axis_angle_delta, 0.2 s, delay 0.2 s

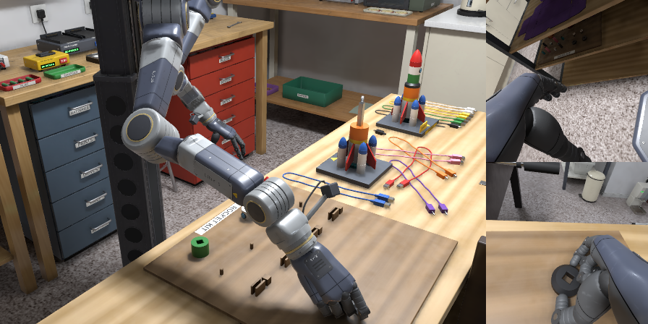R 505 -629 807, 36 24 -90, 56 -83 0, 28, tips 16 17 108, 16 76 108, 6 44 70, -10 40 62, -21 39 56. L 124 253 650, 0 0 -100, -100 0 0, 96, tips 15 12 123, 21 -106 124, 4 -106 125, -13 -107 122, -28 -104 102. Base. Camera 417 -1309 1428, -13 88 -45, 99 14 -1

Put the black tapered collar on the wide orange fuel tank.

right position: 0.1 1.6 3.3; rotation: 0.08 -0.01 1.00 1.5; gripper: 1.2; thumb: 0.1 0.5 -0.2; index: 0.1 -0.4 -0.1; middle: 0.0 0.0 -0.4; ring: 0.0 0.1 -0.3; little: 0.0 0.1 -0.2
left position: 0.0 0.0 0.0
base: 0.0 0.0 0.0
